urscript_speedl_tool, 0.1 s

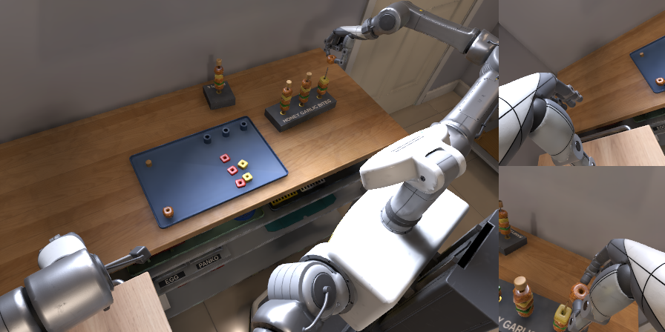R 332 767 1035, -29 94 -18, -53 0 85, 14, tips 16 29 122, 18 70 124, 7 48 72, -11 45 64. L -239 642 224, 0 100 0, 69 0 -72, 104, tips 9 10 133, 25 -112 135, 6 -113 135, -11 -113 131. Camera 967, 5 80 59, 100 -6 0

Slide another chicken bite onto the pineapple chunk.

speedl(in_tool([0.024, -0.014, 0.025, 0.00, 0.00, 0.00]), a=5) # right
rq_move(255) # right
set_thumb([0.000, 0.000, 0.000]) # right
set_index([0.000, 0.000, 0.000]) # right
set_middle([0.000, 0.000, 0.000]) # right
set_ring([0.000, 0.000, 0.000]) # right
speedl(in_tool([0.000, 0.000, 0.000, 0.00, 0.00, 0.00]), a=5) # left
rq_move(0) # left
set_thumb([0.000, 0.000, 0.000]) # left
set_index([0.000, 0.000, 0.000]) # left
set_middle([0.000, 0.000, 0.000]) # left
set_ring([0.000, 0.000, 0.000]) # left
